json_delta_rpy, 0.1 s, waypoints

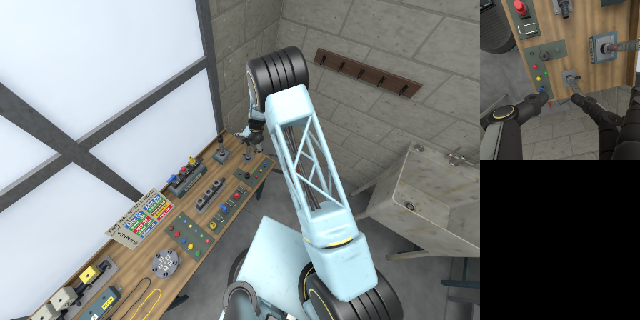R 608 457 251, 3 5 -100, 43 90 6, 42, tips 0 -34 176, 30 125 157, 0 32 178, -30 125 157. Base. Head 27 59. Camera 0 233 1172, 46 23 -86, 45 -89 0

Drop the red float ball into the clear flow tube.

{"arm": {"position": {"x": -39.8, "y": -31.9, "z": -25.3}, "rotation": {"roll": 0.2, "pitch": 0.2, "yaw": 0.7}, "thumb": {"thumb_x": 0.0, "thumb_y": 0.1, "thumb_z": 0.1}, "index": {"index_x": 0.0, "index_y": -1.3, "index_z": 0.6}, "middle": {"middle_x": 0.0, "middle_y": 0.0, "middle_z": -0.1}, "ring": {"ring_x": 0.0, "ring_y": -1.3, "ring_z": 0.6}}, "base": {"forward": -0.6, "left": 0.0, "turn_left": 0.0}, "head": {"pan": -0.1, "tilt": 0.0}}
